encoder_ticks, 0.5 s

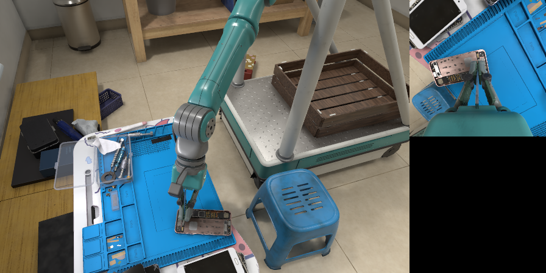R joints -47 35 35 7 -45 -15, 795 551 38, 22 36 -91, 85 -53 0, 2. Camera 859 895 673, -21 -66 -72, -95 30 1
1518,2444,2443,2124,1533,1874,2

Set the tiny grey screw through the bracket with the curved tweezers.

1518,2445,2441,2124,1534,1873,4
